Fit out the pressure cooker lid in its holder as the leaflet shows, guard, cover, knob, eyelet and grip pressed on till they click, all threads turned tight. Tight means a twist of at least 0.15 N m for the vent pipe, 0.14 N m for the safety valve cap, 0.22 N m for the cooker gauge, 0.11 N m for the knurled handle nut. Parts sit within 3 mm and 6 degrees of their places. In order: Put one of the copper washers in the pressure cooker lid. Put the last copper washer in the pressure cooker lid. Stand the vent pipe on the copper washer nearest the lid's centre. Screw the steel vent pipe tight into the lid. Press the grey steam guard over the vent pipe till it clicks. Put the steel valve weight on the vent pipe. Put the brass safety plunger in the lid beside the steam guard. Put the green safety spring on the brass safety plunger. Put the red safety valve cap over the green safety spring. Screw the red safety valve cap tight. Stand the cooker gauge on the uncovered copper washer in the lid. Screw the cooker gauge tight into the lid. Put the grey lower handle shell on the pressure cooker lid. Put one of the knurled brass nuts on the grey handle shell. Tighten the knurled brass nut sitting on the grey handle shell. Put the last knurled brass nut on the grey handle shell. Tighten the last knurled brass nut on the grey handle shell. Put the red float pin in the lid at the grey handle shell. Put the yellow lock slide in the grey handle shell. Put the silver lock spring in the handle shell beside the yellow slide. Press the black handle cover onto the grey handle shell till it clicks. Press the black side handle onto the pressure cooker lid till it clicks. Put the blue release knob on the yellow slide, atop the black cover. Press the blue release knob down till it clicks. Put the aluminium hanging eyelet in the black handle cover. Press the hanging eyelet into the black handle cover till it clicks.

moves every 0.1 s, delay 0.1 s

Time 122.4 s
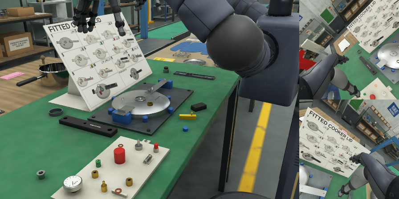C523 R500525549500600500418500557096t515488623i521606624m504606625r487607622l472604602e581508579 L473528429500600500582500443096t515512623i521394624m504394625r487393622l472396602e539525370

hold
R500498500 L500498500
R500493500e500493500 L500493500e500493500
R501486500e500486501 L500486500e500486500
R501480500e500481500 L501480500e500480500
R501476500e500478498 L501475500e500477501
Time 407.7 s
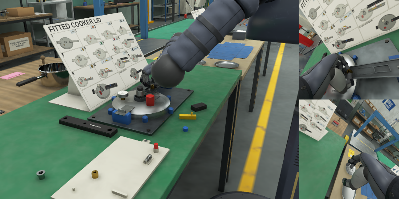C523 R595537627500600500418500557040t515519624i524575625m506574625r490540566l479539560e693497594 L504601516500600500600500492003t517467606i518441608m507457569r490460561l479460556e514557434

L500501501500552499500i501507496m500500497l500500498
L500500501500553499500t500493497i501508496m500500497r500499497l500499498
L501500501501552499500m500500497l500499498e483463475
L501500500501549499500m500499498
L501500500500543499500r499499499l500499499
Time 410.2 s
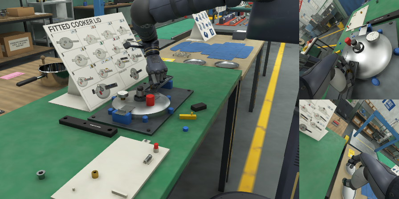C523 R595537627500600500418500557040t515519624i524575625m506574625r490540566l479539560e693497594 L505602516500600500479500598003t518467606i519441608m507455563r490457556l478458551e498521472

L500500500500502500500t500499500i500501500
L500500500500502500500t501501500i500499500
Lt500503500i500498500
Lt500504501i500496499
Li500497500
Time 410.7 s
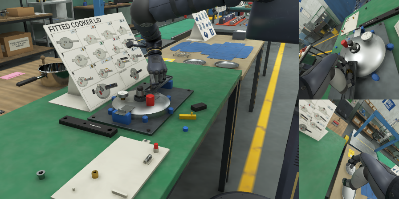C523 R595537627500600500418500557040t515519624i524575625m506574625r490540566l479539560e693497594 L505602516500600500488500599006t518468606i519439608m507455563r490457556l478458551e499521472

Lt500501500m500501503r500501502l500501501
L500500500500491500500i499499500m500501506r500504504l501503503
L500500500500470500500t499500499i499499500r500501505l500501504
L500500500500453500500t499500500m500500506r500501503l500501503e497508487
L499501500500448500500m500500506r500499505l500499504
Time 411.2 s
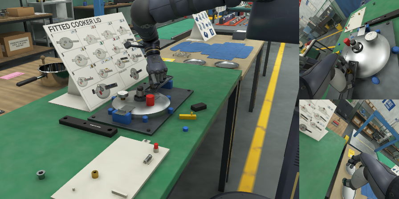C523 R595537627500600500418500557040t515519624i524575625m506574625r490540566l479539560e693497594 L505602517500600500467500595009t518470606i518436608m507456568r490460559l478460554e498522471

L499500501500447500500l501501504
L500500500500447500500l501501504e492506467
L500500500501447500500r500500502
L499500500501447500500
L499499500501446499500r500501501e495503451
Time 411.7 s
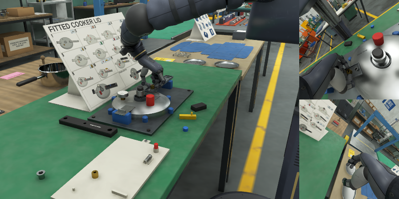C523 R595537627500600500418500557040t515519624i524575625m506574625r490540566l479539560e693497594 L504602517499600500403499522010t517471606i518435608m507457574r490459565l479461559e495526455

L499499500501446500500r500501501
L500500500501448500500e499496452
L500499500501451500500
L500500499501454500500
L500500499501460500500
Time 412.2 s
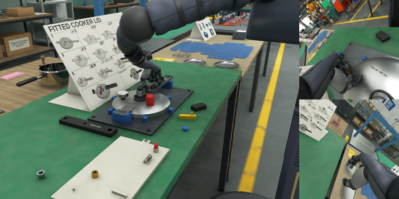C523 R595537627500600500418500557040t515519624i524575625m506574625r490540566l479539560e693497594 L503602517500600499429499430010t517471606i518435608m507457574r490460566l479461559e495526430

L501500499501466500500
L502500500501469500500
L502500500500469500500e508511484
L502500500500468500500t501501500e516529481
L500500499501466500500e521537483
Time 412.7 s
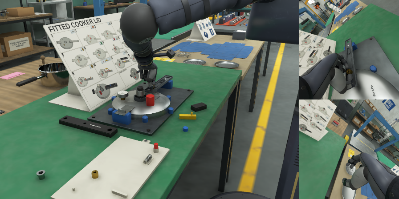C523 R595537627500600500418500557040t515519624i524575625m506574625r490540566l479539560e693497594 L504602517500600499488499401009t517470606i518435608m507457574r490460566l479461559e497525419

L499500499500463500500e523538489
L499500499500457501500
L500500500500452501500
L500500501500449501500t499500500
L500500500499447501500e519537533
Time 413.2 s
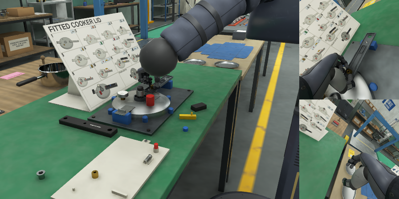C523 R595537627500600500418500557040t515519624i524575625m506574625r490540566l479539560e693497594 L504602516501600500560500420010t518471606i518435608m507457574r490460566l479461559e509545416

L501500500499446500500
L502500500499453500500t500495500i500505500
L502500500499473500500
L501501500499490500500i500505500
L500500499499496500500t500502500i500505500
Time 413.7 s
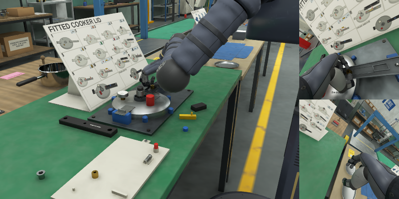C523 R595537627500600500418500557040t515519624i524575625m506574625r490540566l479539560e693497594 L504602516500600501600500492005t517468606i518439608m507457574r490460566l479461559e518561433

L500500499i500501500
Lt501498498i501503498m500500499r500500499l500500499
Lt501493497i501505496m500500497r500500497l500500497
Li501506496l501500497
Lt500494498i501507497m500500497r500500497
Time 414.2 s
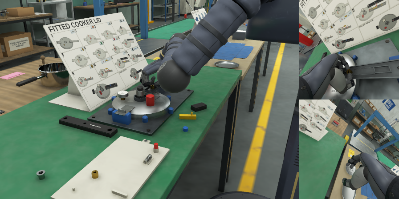C523 R595537627500600500418500557040t515519624i524575625m506574625r490540566l479539560e693497594 L504602516500600500600500495004t518468606i518441607m507457573r490460565l479461558e519562434

L500500500500507500500t500497499i501505498m500500497r500500497l501499497
L500500501500527500500i501504499m500500497e485483478
L499500501500545500500t500498499m500500497r500500497
L499500500500552500500i501505498m500500497r500500497l500499498
L500500500501553500500t500496498i501506497m500500497
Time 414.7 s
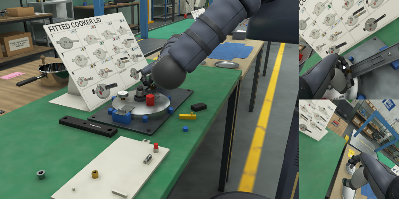C523 R595537627500600500418499557040t515519624i524575625m506574625r490540566l479539560e693497594 L504602516500600500591500459003t518467606i519441608m507456568r490460560l479460554e514555426

L500501501501553499500m500500497r500499498l500499498e479461475
L500501501500550499500t500495497i501507496m500499498
L501500501501544500500t501494497i501508496m500499498r499499498l500499499e479463498
L501500501501538499500t501493496i502509495r499499499e477459508
L500500500500535499500l500499499e478460516
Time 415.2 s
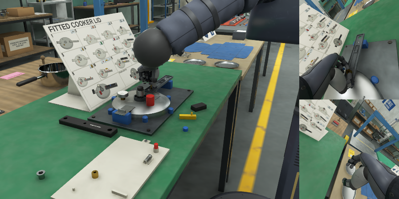C523 R595537627500600500418500557040t515519624i524575625m506574625r490540566l479539560e693497594 L504602517500600499519499402004t517467606i518441608m507456564r490459557l479459552e503535415

L500500500500533500500r500499499e483469518
L500500500500532500500r500499499
L500500500500531500500
L500500500500536500500
L500500500500543499500
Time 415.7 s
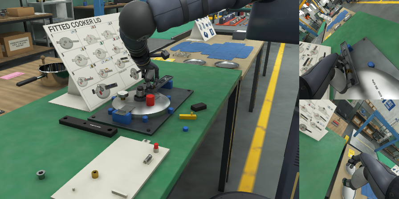C523 R595537627500600500418500557040t515519624i524575625m506574625r490540566l479539560e693497594 L504602517500600499457499410003t518467606i520441608m507455563r490458556l478458551e495523424

L500500500500547499500e499509535
L501500500500551500500
L501500500500553500500e500501548
L501500500500554500500
L501500500500554500500
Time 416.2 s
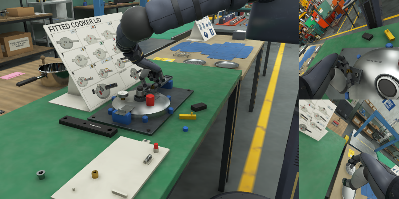C523 R595537627500600500418500557040t515519624i524575625m506574625r490540566l479539560e693497594 L504602517500600500402500478003t518466606i520441608m507455563r490458556l478458551e494526444

L501500499499554500500e508496546
L501500499499554501500
L500500499499554501500e508492535
L500500499500553501500
L500500499500553501500
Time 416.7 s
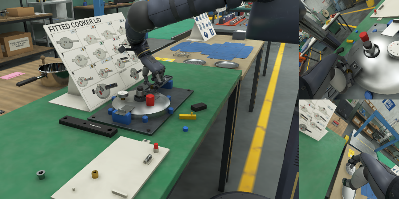C523 R595537627500600500418500557040t515519624i524575625m506574625r490540566l479539560e693497594 L505602517501600501431500572003t518466606i520441608m507455563r490458556l478458551e497524466

L500500500499544501500e504491515
L500500500499524501500
L500500500500508500500t500496498i500505497
L500500500500503500500t500499500i500501500
Lt500502500i500499500
